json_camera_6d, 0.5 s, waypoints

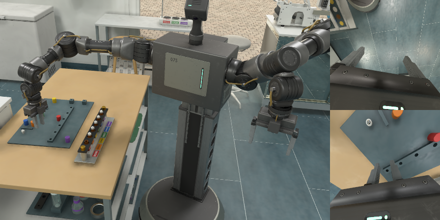R -636 70 1550, -4 85 52, 42 -46 78, 29. L 341 114 998, -5 85 52, 89 28 -37, 110. Base. Camera 990, 4 -85 -52
{"right": {"position": [-0.636, 0.070, 1.550], "rotation": [-0.909, -0.244, 0.338, 0.415, -0.461, 0.784], "gripper": 0.029}, "left": {"position": [0.341, 0.114, 0.998], "rotation": [0.461, -0.447, 0.767, 0.886, 0.276, -0.372], "gripper": 0.110}, "base": [0.000, 0.000, 0.000]}

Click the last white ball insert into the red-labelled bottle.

{"right": {"position": [-0.743, 0.075, 1.584], "rotation": [-0.908, -0.253, 0.334, 0.416, -0.462, 0.783], "gripper": 0.029}, "left": {"position": [0.341, 0.115, 0.998], "rotation": [0.461, -0.447, 0.766, 0.886, 0.276, -0.372], "gripper": 0.110}, "base": [0.000, 0.000, 0.000]}
